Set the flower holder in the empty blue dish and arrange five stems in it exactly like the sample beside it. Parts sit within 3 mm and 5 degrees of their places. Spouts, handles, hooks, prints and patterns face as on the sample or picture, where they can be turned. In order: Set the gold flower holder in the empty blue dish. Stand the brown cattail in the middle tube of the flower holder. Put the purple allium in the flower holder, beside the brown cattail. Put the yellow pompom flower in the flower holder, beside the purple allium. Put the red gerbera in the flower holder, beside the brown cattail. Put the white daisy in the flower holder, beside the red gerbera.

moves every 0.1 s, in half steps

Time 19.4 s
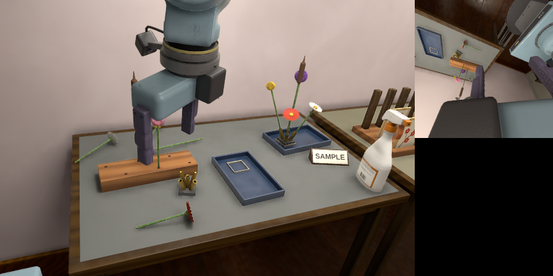C530 R496551345498599513442509419072e422498305

R500500500500500500460
R503506499501494498460
R506516501500488496460
R511526501500480496465
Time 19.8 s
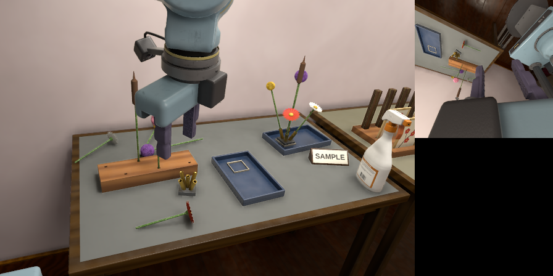C530 R497553345499599513447511416038e422498305

R512534502501474494500
R512538502502470492500
R512538502503468490500
R513538505505466491500
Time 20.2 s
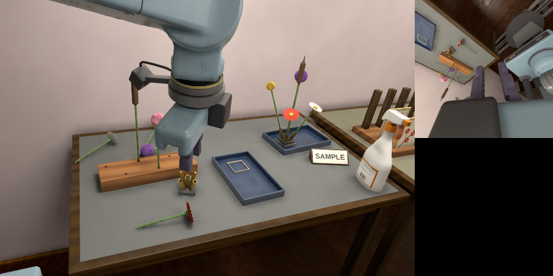C530 R500561345502599515469515406023e424498306

R514540503505468491500
R514542503503468490500
R514542503503470490500
R511538504505474491500
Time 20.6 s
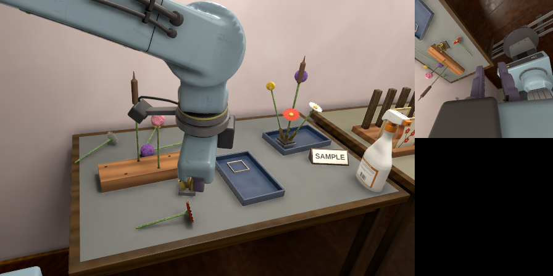C530 R503571346504598519493519402023e427499307

R510532503504478493500
R506520501500486496500
R504510502
hold
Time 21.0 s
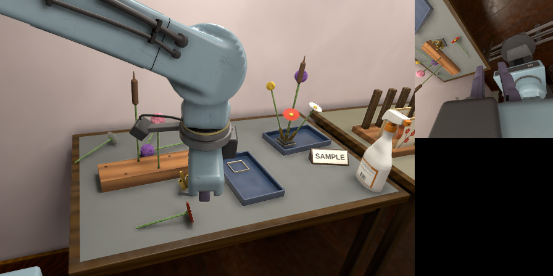C530 R504574347505598520502520402023e429499307

hold
hold
B500503500
B500510500
B500520500
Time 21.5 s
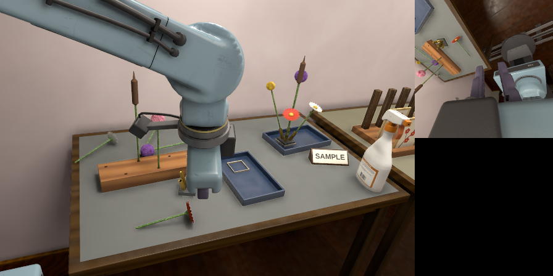C530 R503574349505598520502520402023e428499309

R499500502 B500531500
B500540500
B500547500
B500554500
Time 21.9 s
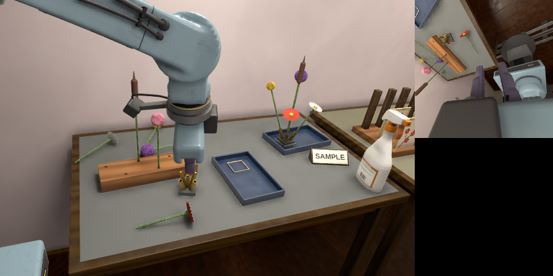C530 R497574367505598520502520402023e423499325

B500559500
B500562500
B500564500
B500566500
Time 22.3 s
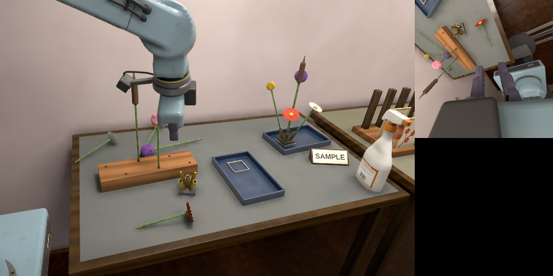C530 R488574393505598520502520402023e414499350

B500565500
B500561500
B500556500
B500550500
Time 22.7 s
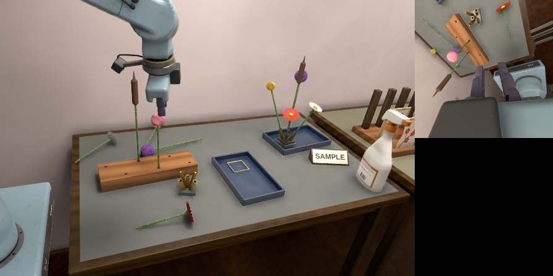C530 R479574418505598520502520402023e405499376

B500544500
B500535500
B500526500
B500516500
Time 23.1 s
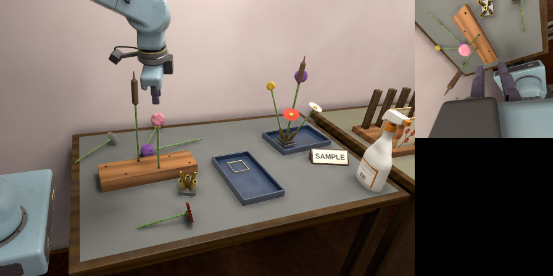C530 R474574432505598520502520402023e400499391

hold
hold
hold
hold
hold
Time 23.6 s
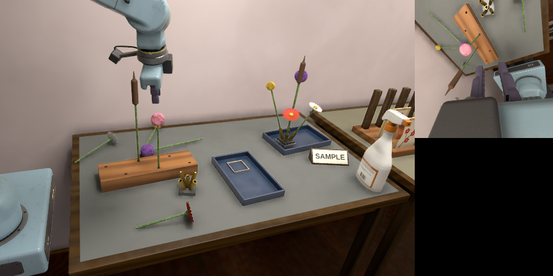C530 R474574432505598520502520402023e399499392

hold
R504510502501492498500
R507522504503482495500
R511532506504474493500
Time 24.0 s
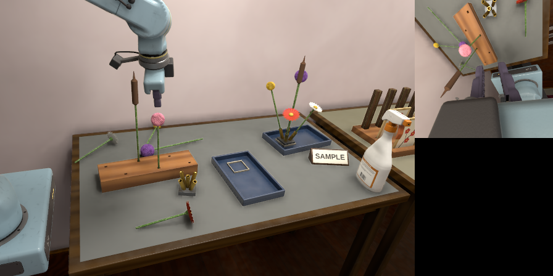C530 R475578432506597521511521403023e401499393

R511534506503470490500
R512538507503468490500
R512542507503466490500
R514546508504464489500
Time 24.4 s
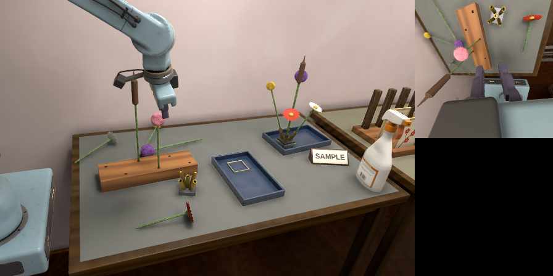C530 R478586434507596525537521410023e405500394

R516550509504464489500
R518552510504466489500
R517556507504466489500
R517554507504466489500
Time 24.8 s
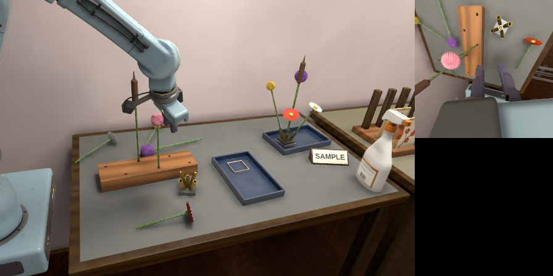C530 R482598436508595530561519423023e413503395

R518558508504466489500
R518560508503464490500
R519558506501464489500
R519556506502464488500
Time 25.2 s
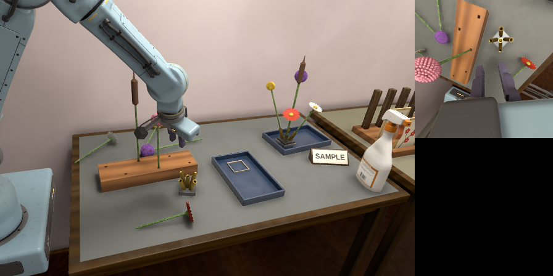C530 R486611437507594534581515443023e425508395

R519554506504466489500
R518552505503466490500
R518550505503466490500
R516546504503466490500
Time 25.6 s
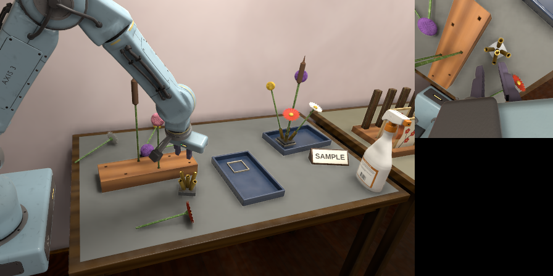C530 R490622438504593537594509467023e437515393

R514542503503466490500
R514536503503466490500
R512532502503470490500
R509530500502474492500
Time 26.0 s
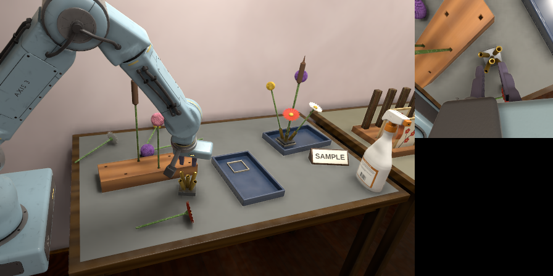C530 R493630439501592540600503491023e447521389

R506526501501480494500
R504514500502490496500
R502506501
hold
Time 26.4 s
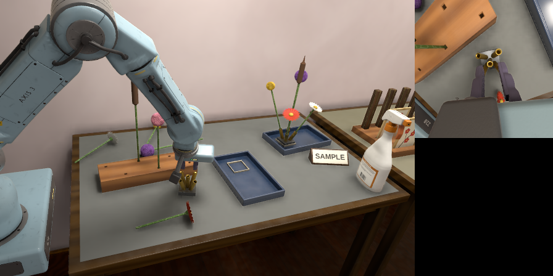C530 R493633439500591541600501498023e450525387

R500500500
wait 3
R501500498
hold
hold
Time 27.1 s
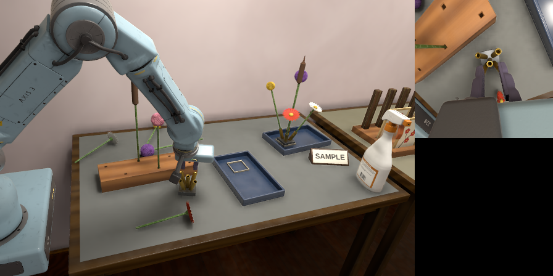C530 R494633439500591541600501498023e450525387

hold
R497516501498498499500
R496532503
R501542503
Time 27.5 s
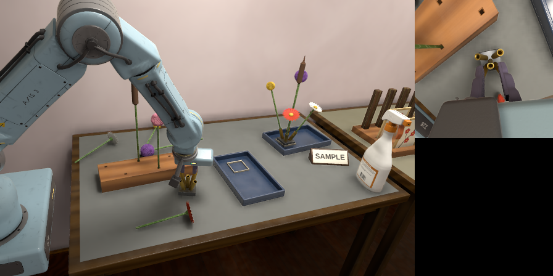C530 R493638439500592540600500499023e452526387

R504538500501500498500
R504530500
R504520500
R503510499
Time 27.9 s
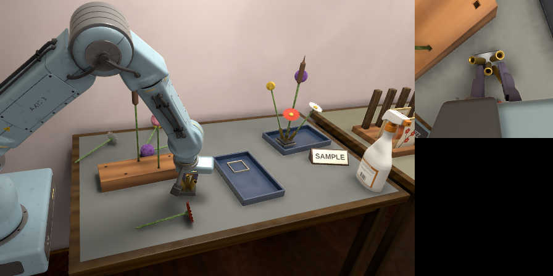C530 R494644439501592540600500499023e457531387

R500504500
R500500500
hold
R500500500500500500476
hold
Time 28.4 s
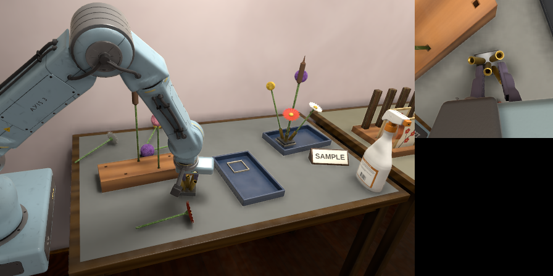C530 R494644439501592540600499499022e457531387

hold
hold
hold
hold
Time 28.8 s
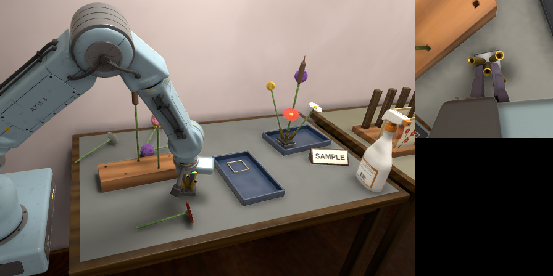C530 R494644439501592540600500499012e457531387

hold
hold
R500480500
R500460500
R500440500
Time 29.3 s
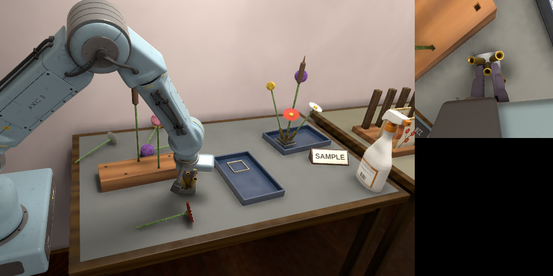C530 R494640439501592540600500499012e455529387

R500436500
R501456498
hold
hold
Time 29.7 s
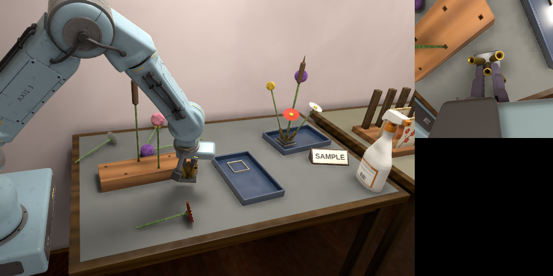C530 R494631439501592540600500499012e449524387

hold
R505478503498506504500
R515458506496512507500
R522448510495518509500
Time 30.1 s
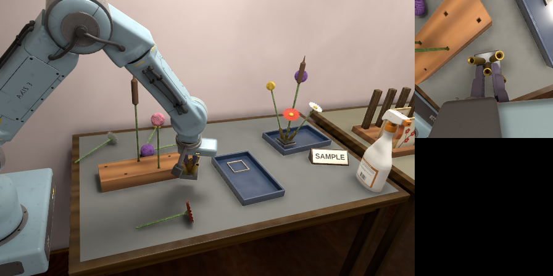C530 R496627440500592539600502494012e447522389

R528446511492522511500
R533446518490528510500
R537448527488532509500
R541456534487532507500
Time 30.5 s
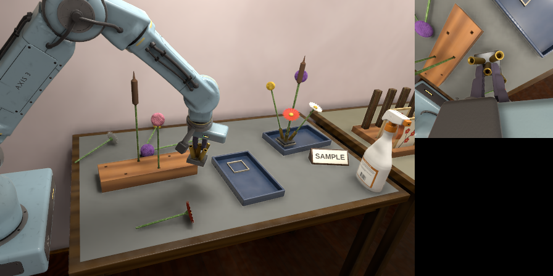C530 R503616444500595532596509474012e443520398

R543464537486532504500
R543476542488532500500
R546486548489534499500
R549500552492534498500
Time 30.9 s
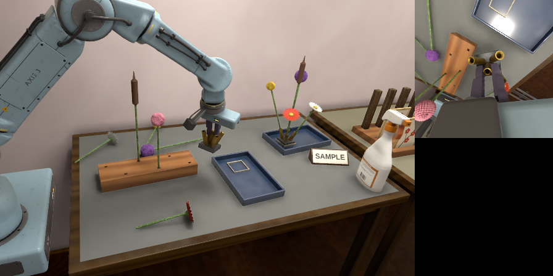C530 R513611453505597523586507450012e444524410

R549512552494534494500
R547522547498534492500
R547532547500534491500
R546540541501532489500
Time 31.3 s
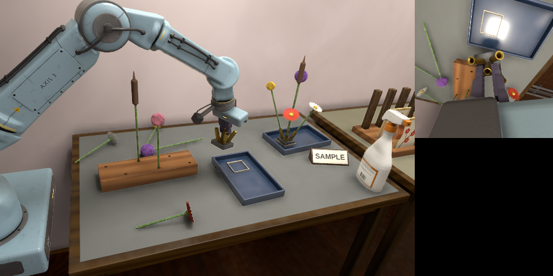C530 R523615464515597518571502429012e448533422

R546548537502534488500
R543552530505534487500
R539554521508532486500
R535556515508530486500
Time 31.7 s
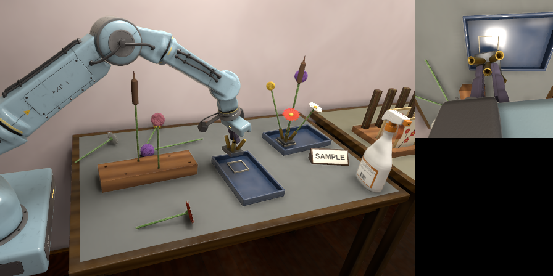C530 R533627471528595516551499414012e451543432

R531554510507526488500
R524548506505518491500
R518536501503512495500
R507520499502506496500
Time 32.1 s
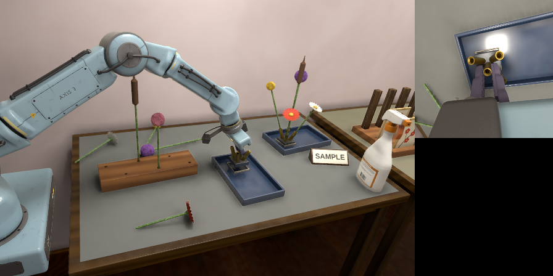C530 R538638472537592514538499407012e454551437

R500506500501502498500
hold
hold
R499502497
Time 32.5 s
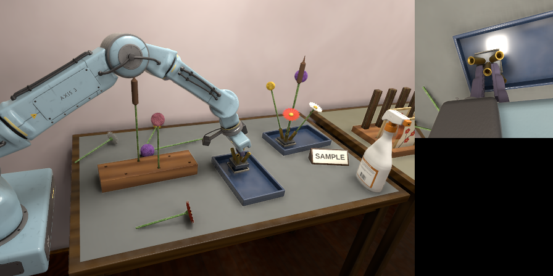C530 R538639473538591515537500407012e454551437

R496506498499498502500
R498508499
R500508500
R498506499
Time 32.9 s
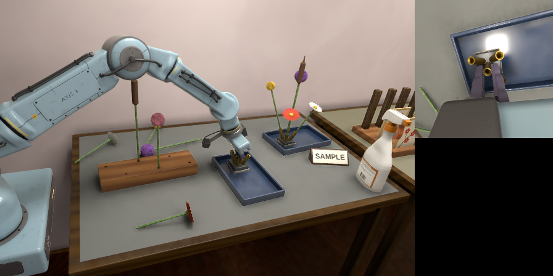C530 R538641472537592514538500407012e454553437

R498506499
hold
hold
hold
R500500500500500500510
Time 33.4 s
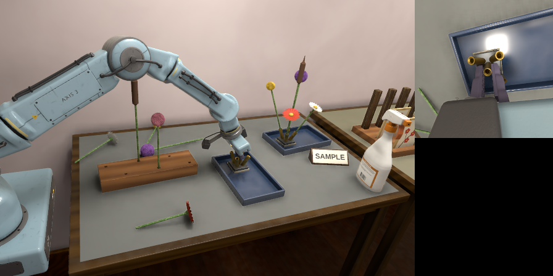C530 R538642472537592514538500407012e455553437

R500500500500500500505
hold
hold
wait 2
R498494504
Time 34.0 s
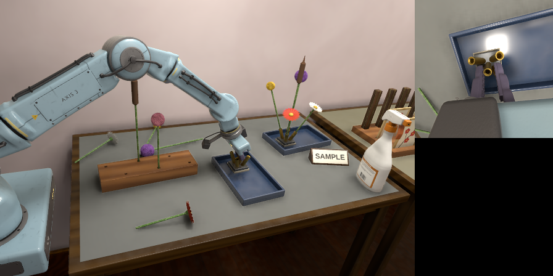C530 R538642472537592515538500407017e455553437

R497482505
R498458504e485480503
R500442500
R500458500
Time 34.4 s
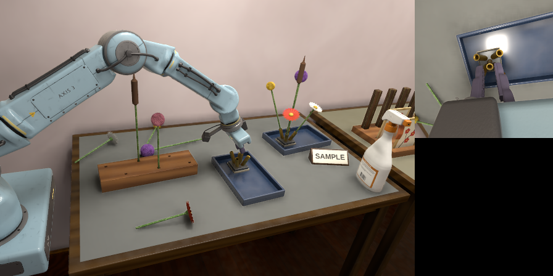C530 R538634473537592515538500407017e452549437

hold
R502500501
hold
R498496499500500500482
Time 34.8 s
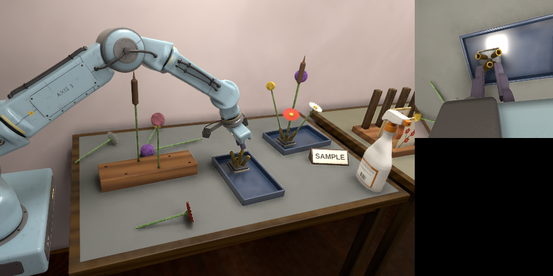C530 R538632473537592515538500407017e451548437

R490482492
R481462485501500503500
R466444475501502503500
R453434465501504503500
